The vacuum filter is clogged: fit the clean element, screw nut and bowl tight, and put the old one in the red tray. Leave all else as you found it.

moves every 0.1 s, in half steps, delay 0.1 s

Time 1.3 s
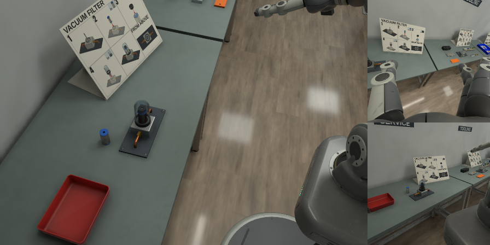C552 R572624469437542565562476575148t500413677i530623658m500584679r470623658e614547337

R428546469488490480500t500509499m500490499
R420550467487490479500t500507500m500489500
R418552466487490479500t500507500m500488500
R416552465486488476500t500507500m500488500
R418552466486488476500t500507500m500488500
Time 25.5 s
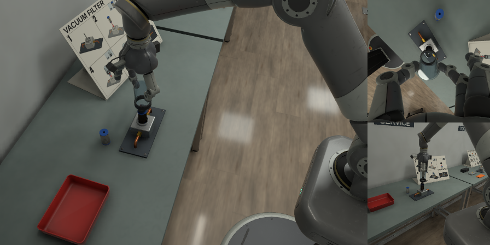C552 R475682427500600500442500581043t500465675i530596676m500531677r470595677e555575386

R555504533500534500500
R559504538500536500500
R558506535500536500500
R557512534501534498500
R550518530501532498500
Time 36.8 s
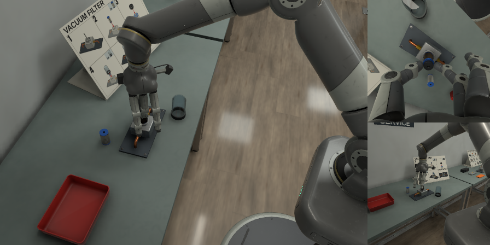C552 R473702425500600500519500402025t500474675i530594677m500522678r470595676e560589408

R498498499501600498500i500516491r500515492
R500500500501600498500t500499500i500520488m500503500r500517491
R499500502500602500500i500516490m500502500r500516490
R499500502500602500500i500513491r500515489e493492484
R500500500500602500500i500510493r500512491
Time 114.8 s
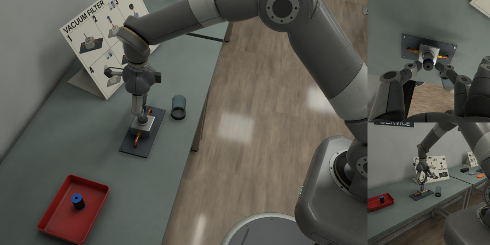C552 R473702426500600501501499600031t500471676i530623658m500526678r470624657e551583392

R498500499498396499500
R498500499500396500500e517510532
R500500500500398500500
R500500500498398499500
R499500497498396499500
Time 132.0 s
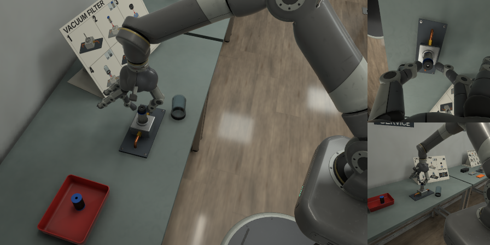C552 R472702425500600500400500505031t500471676i530625657m500526678r470623659e558588406

R501500498500398500500
R500500500500398500500
R500500500500400500500e510520526
R500500500501402498500
R502500501500402500500
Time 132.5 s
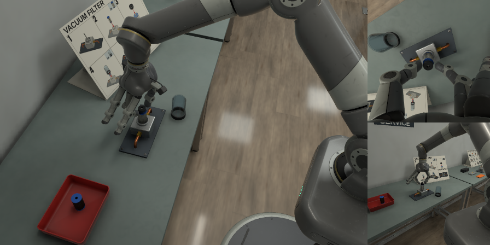C552 R472702425500600500440500420031t500471676i530625657m500526678r470623659e561591411

R501500498500402500500e511514517
R501500498500402500500
R502500501500402500500
R500500500500406500500e515528531
R500500500500438500500e516532534
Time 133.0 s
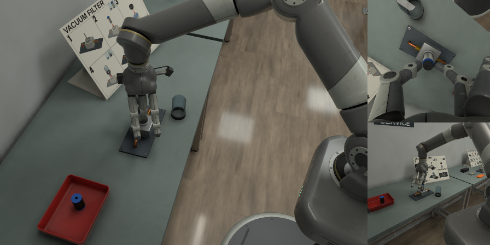C552 R473702425500600500530500405031t500471676i530625657m500526678r470623659e563595416

R501502503500476500500
hold
hold
Rt500502500m500498500r500502498
Rt500504500m500495500
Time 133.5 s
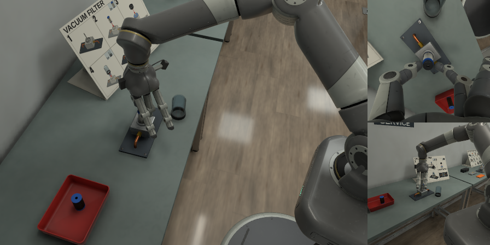C552 R473702425500600500556500417031t500471676i530625657m500526678r470623659e565599420

Rt500504500
Rt500504500m500495500
Rt500499500m500495500
Rt500499500m500499500
Rt500509497i500499501m500486495r500501499
Rt500522491i500495504m500469484r500498502
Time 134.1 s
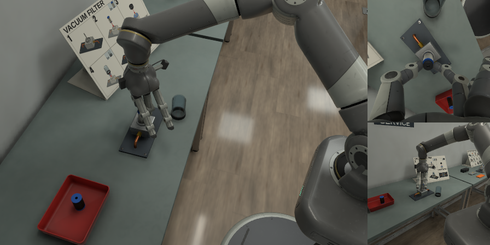C552 R473702425500600500556500417023t500474676i530625657m500520678r470622660e565599420

R500500500500502500500t500532485i500492507m500455473r500494504
R500498500500534500500i500493506m500456473r500492506
R500498500500572500500t500531486i500492506r500492506
R500498500500592500500i500491506r500496503e498492492
R500498500500596500500t500530486i500493505
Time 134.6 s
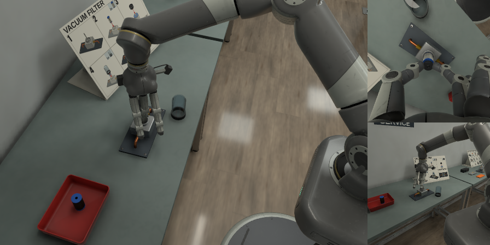C552 R473702425500600500523500403018t500477675i530614666m500518677r470609670e565598419

R500498500500596500500i500492505
R500498500500596500500i500492505r500499500e496490491
R500498500500596500500
R500498500500596500500i500495503
R500498500500598500500r500495503e495490488
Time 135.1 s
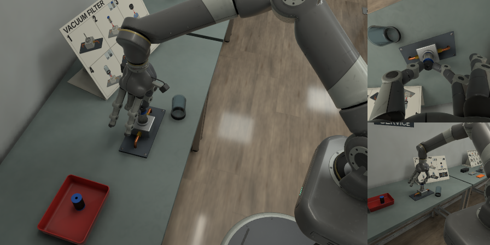C552 R472702425500600499436500423018t500477675i530603673m500518677r470607671e563595416

R500498500500600500500i500497501r500493504
R500498500500600500500
R500498500500600500500e493488487
R500496500500602500500i500496501r500498501
R500498500500602500500
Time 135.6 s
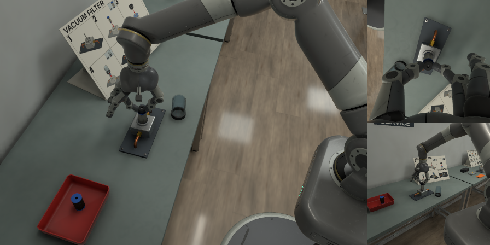C552 R472702426500600500400500508018t500477675i530599674m500518677r470600674e562592413

R500498500500602500500i500496502r500498501e493488484
R500496500500600500500
R500498500500600500500
R500498500500602500500e491490483
R500498500500602500500
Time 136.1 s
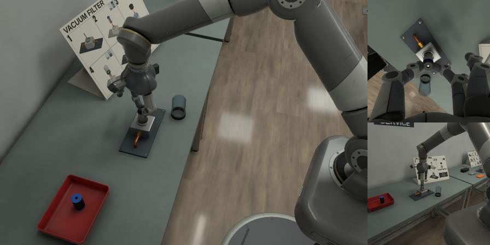C552 R473702426500600500451500587017t500477675i530595676m500518677r470599675e559589407

R500498500500600500500
R500498500500600500500
R500498500500602500500e492490482
R500498500500602500500
R500498500500600500500
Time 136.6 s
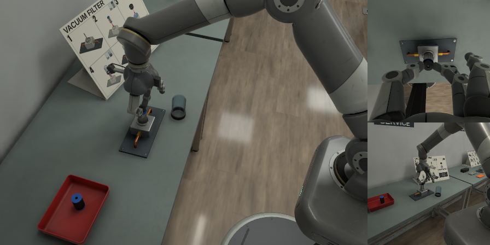C552 R473702426500600500544500590018t500477675i530594677m500518677r470599675e556586402

R500498500500600500500
R500498500500602500500e489492478
R498496503502596501500
R499498502500580500500
R500498500500564500500
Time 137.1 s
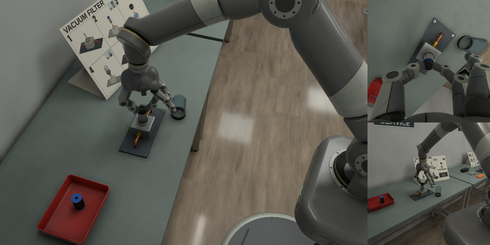C552 R473702425500600500598500518016t500478675i530594677m500518677r470599675e553583395

R499498502500550500500
R501498503500534500500
R502498501502516501500
hold
R502498501500502500500
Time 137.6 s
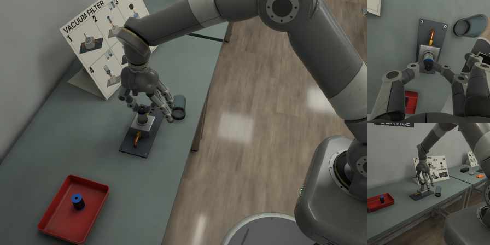C552 R473702425500600501599500486016t500478675i530594677m500518677r470599675e551583392

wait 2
Rt500516493m500474488
Rt500502499m500497499
Rt500499500m500501500
R500498500t500498500m500502500
Rt500497500m500503500
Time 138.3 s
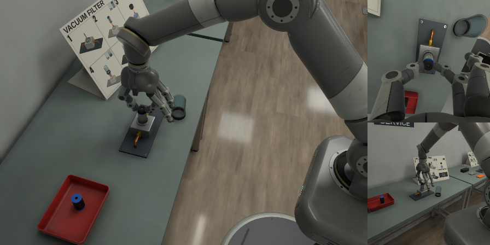C552 R473702425500600500599500486020t500476675i530594677m500519677r470599675e551583392

Rt500493500i500507497m500508500r500506497
Rt500483500i500517491m500518500r500515491
Rt500478501i500517490m500523501r500519487
Rt500483501i500516490r500517488
Ri500514490r500512491
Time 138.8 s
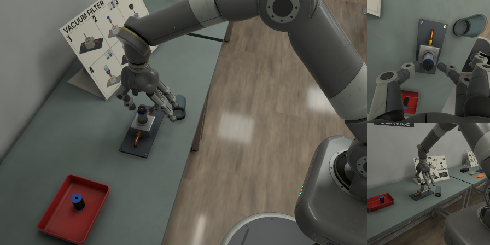C552 R473702425500600500599500485051t500462675i530608670m500536678r470611668e551582392

Rt500496500i500511491r500507494
hold
Ri500505496r500502498
hold
R500488500r500501499
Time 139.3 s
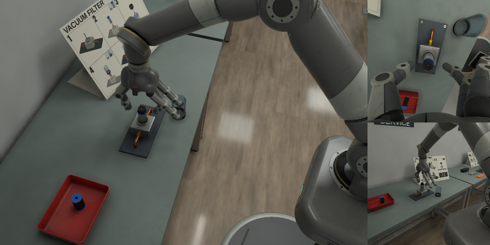C552 R473702425500600500599500485070t500452676i530621660m500545678r470624658e551582392

R502468501500498500500e513488501
R509456505500494500500
R524460515500490500500
R544474527500484500500
R570492543500478500500
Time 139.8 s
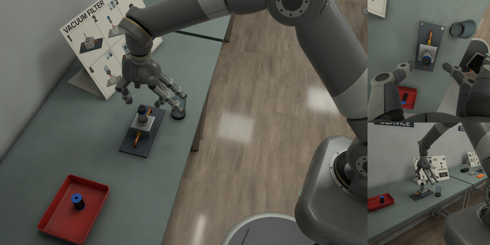C552 R475694427500600501599500489070t500452676i530625657m500545678r470624657e555579392

R585508552498474499500
R591518555498472499500
R584524551500474500500e547492531
R570532543500478500500e537500532
R551534531500482500500
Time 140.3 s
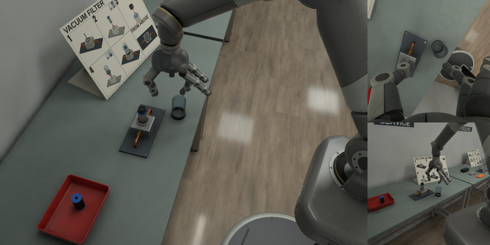C552 R497697440500600500599500513070t500452676i530625657m500545678r470625657e568573398

R527532517501488498500
R510524506501492498500
R503512502
R503504502
R502500501
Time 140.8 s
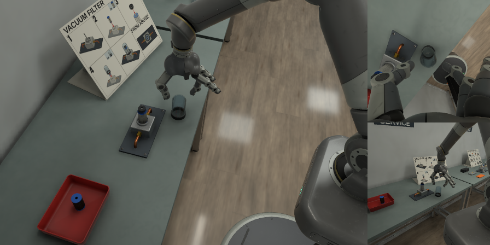C552 R504704445500600500597500524070t500452676i530625657m500545678r470625657e571575402

hold
hold
hold
R500518500t500505500m500495500
R498538499
R498550499t500505500m500495500
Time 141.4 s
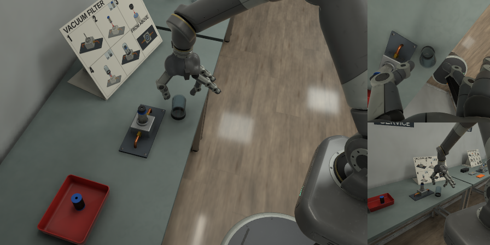C552 R505705445500600501597500524069t500453676i530625657m500545678r470625657e570575403

R498546499t500505500m500495500
R498534499t500505500m500495500
R498522499t500505500m500494500
R500510500t500505500m500494500
Rt500505500m500494500
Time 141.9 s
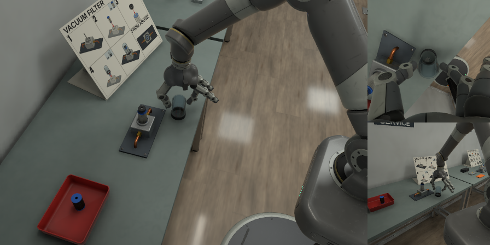C552 R504716445500600500597500524053t500460676i530625657m500537678r470625657e566581406

Rt500506500m500494500
R500500500t500506499i500499501m500491498r500499501
Rt500518495i500496504m500472490r500494505
R500498500t500529489i500493506m500456480r500493506
R500488500500496500500t500533487i500491507m500452476r500492506
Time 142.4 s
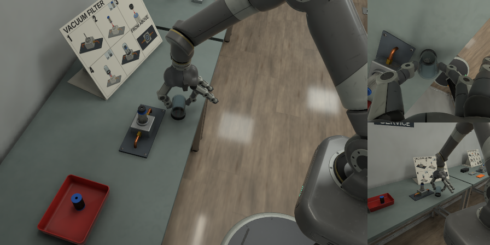C552 R504716445500600501597500524045t500464676i530624658m500532678r470623658e566581406

R498472499500492500500t500534487i500491507m500451476r500492506
R495456497500482500500i500494504r500492506e520484497
R488444493500470500500i500497502r500492505
R480440487498466499500r500492505
R471442482498464499500r500492505
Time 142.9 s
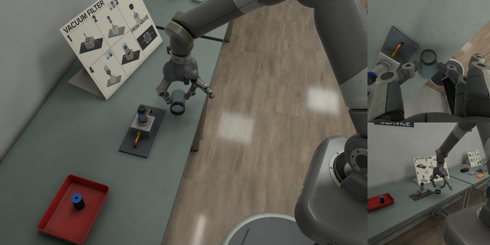C552 R503707444500600501593500537043t500466675i530606671m500532678r470611668e570577404

R463446477500462500500i500502498r500492505
R460450478500462500500r500492505
R457452474498464499500
R456456473498464499500
R454460472500462500500
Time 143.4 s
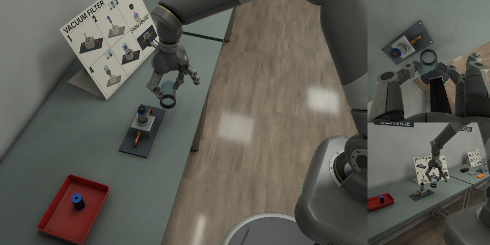C552 R493693438500600500574500567043t500466675i530602674m500532678r470599675e570574400

R454460472500462500500
R452462471500464500500
R452464471500464500500
R456472473500468500500e484512500
R463482477500474500500
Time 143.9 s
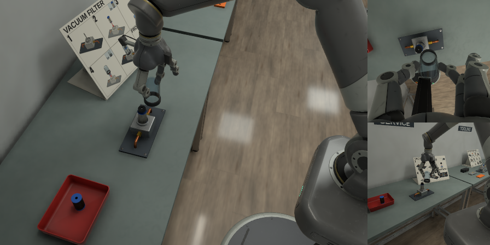C552 R480682430500600500546500589043t500466675i530602674m500532678r470598676e565575398

R472496484499480502500
R479508488499484502500
R490528494500488500500
R495550497500494500500
R498564499500498500500
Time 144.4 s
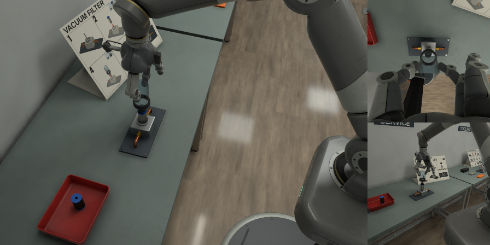C552 R473682426500600500528500596043t500466675i530602674m500532678r470598676e561579399

R500566500
R502552501
R502534501
R500518500
hold
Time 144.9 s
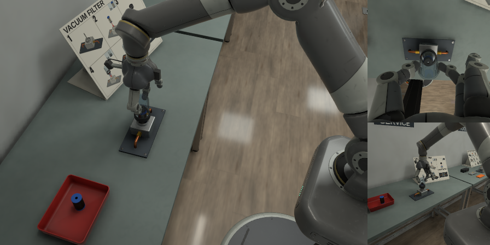C552 R473697426500600500527500596043t500466675i530602674m500532678r470598676e558584401

hold
R503500499
hold
hold
R500504500
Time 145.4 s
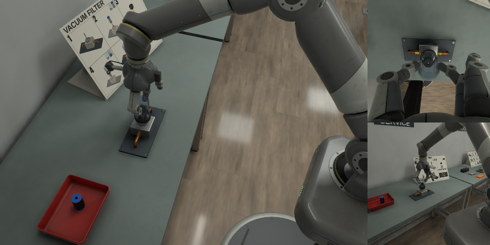C552 R473699426500600500527500596043t500466675i530602674m500532678r470598676e557584401

R501512498
R501514498
R500512500
R500508500
R500506500
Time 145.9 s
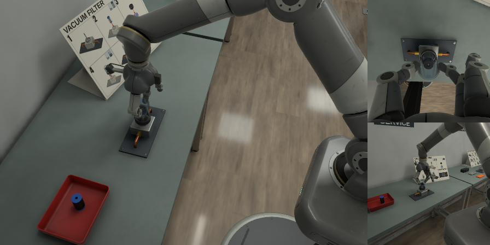C552 R473701426500600500527500596043t500466675i530602674m500532678r470598676e557585402

R500506500
hold
R502502501
hold
hold
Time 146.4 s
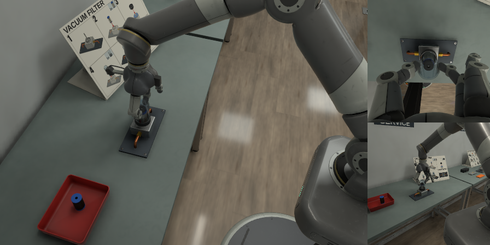C552 R473702425500600500527500596043t500466675i530602674m500532678r470598676e556586402

hold
R500502500500506500500
R500502500500542500500e498500499
R500502500499582502500
R500502500499600502500
R501502498498604499500
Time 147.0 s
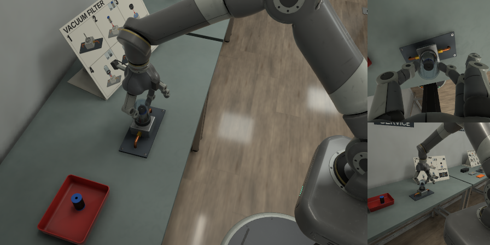C552 R473703425499600500564500577043t500466675i530602674m500532678r470598676e556585401

R499502497498606499500
R499502497500606500500e488494477
R499502497500608500500
R498502499500604500500
R498502499500570500500
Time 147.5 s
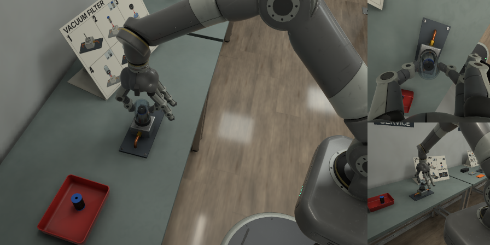C552 R473703425500600500599500486043t500466675i530602674m500532678r470598676e552583394

R498502499500528500500
hold
hold
Rt500520494i500504498m500468489
R499502497502496501500t500503499i500501500m500494499
R499502497502492501500t500499500m500501500
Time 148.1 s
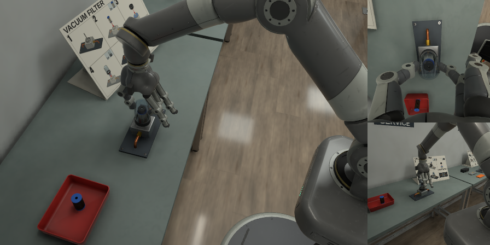C552 R473703425501600500593499464043t500466675i530602674m500532678r470598676e550583391

R500502500500482500500t500498500m500502500
R500502500499446502500t500497500m500503500e511504522
R500500500499410502500t500497500
R501498503500394500500t500497500i500506497m500503500r500505497
R499498502500394500500t500499500i500509494m500502500r500509495
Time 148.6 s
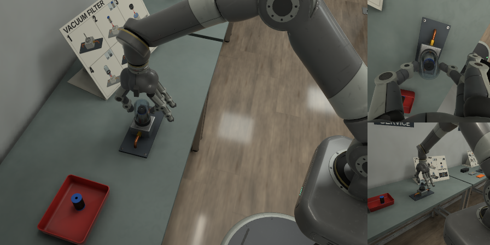C552 R473703425500600500600500504051t500462675i530600675m500536678r470598676e552583394

R499500502500394500500t500499500i500513491m500501500r500515491e517510532
R501500503500396500500i500516489r500516490
R501500503500398500500i500512491r500513490
R498500499500398500500i500510492r500510492
R498500499498398499500i500506495r500508493e513512526
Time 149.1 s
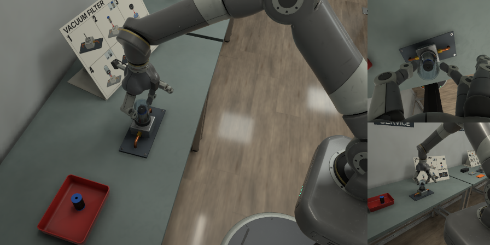C552 R473703426500600501550500586054t500461675i530618663m500538678r470616664e556586401

R499498502498398499500i500504496
R501500503500398500500
R499500497500400500500
R499500497500400500500e511516525
R500500500500398500500
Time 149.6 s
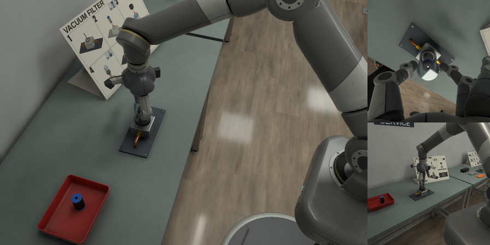C552 R472703426500600500456500590054t500460675i530624657m500538678r470624657e558588407

R501502503498398499500e511518525
R498498499498402499500e511520525
R499500497500404500500
R502500501500402500500t500500501
R500500500500402500500
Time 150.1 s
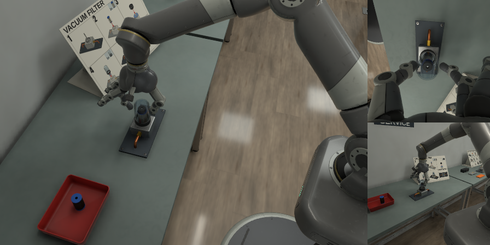C552 R472703425500600500401500516054t500460675i530624657m500538678r470624657e561593413

R500500500500404500500e507514516
R501500498500404500500
R501500498500404500500
R501500498500402500500
R501500498500402500500e507512513
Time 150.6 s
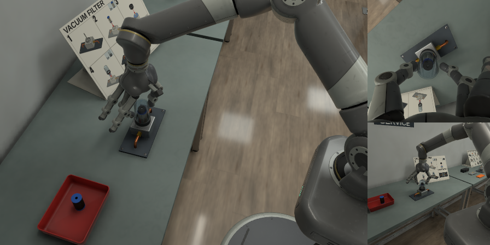C552 R472702425500600500429500430054t500460676i530624657m500538678r470624657e563596417

R502500501500404500500
R502500501500404500500
R500500500500402500500e504510509
R501500498502402501500
R502500501502404501500e505512512
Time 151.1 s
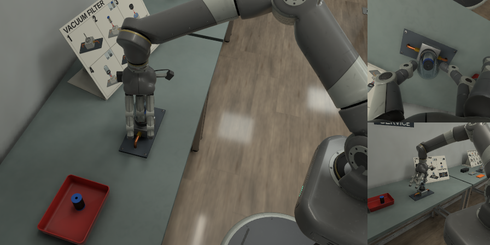C552 R473703425500600500515500401054t500460676i530624657m500538678r470624657e565599419

R502498501500412500500e509524521
R499500502500448500500
R499500502
hold
hold
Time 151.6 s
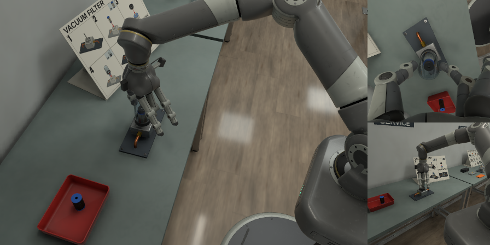C552 R473703425500600500569500428054t500460676i530624657m500538678r470624657e567602423

Rt500506500m500495500
hold
Rt500506500m500495500
Rt500502500m500499500
Rt500514496i500497503m500479494r500497503
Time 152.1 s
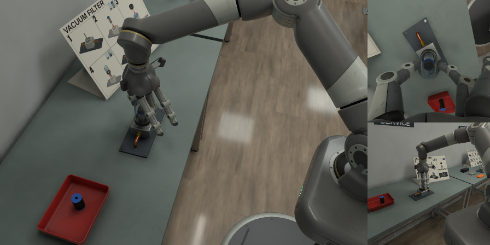C552 R473702425500600500568500427048t500464677i530624657m500535678r470624657e567602422

Rt500527491i500494505m500462485r500493506
R501500498500510500500t500535486i500493506m500451477r500493506
R501500498500548500500i500492506m500453477r500492506e487472474
R501500498500588500500t500534486i500492506m500452477r500492506e471444445
R499500497500602500500i500492506r500492506e464440432
